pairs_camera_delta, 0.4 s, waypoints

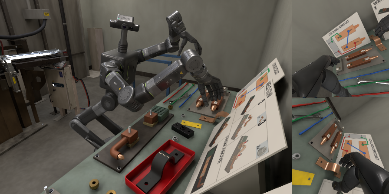R 287 17 747, 28 95 14, 66 -29 69, 57, tips 15 11 124, 21 83 126, 4 83 126, -12 83 122, -28 85 109. L 257 -253 1003, -1 91 40, -96 -12 25, 96, tips 15 12 123, 21 -106 124, 4 -106 125, -13 -107 122, -28 -104 102. Base. Camera 437, 1 -92 -40

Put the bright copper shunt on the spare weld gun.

R: position x=+59 y=+28 z=+24 rotation rx=-1.1 ry=-7.6 rz=-5.5 grip=-1 thumb thumb_x=+0 thumb_y=+0 thumb_z=+0 index index_x=+0 index_y=+0 index_z=+0 middle middle_x=+0 middle_y=+0 middle_z=+0 ring ring_x=+0 ring_y=+0 ring_z=+0 little little_x=+0 little_y=+0 little_z=+0 | L: position x=+0 y=+0 z=+0 | base forward=+0 left=+0 turn_left=+0.0
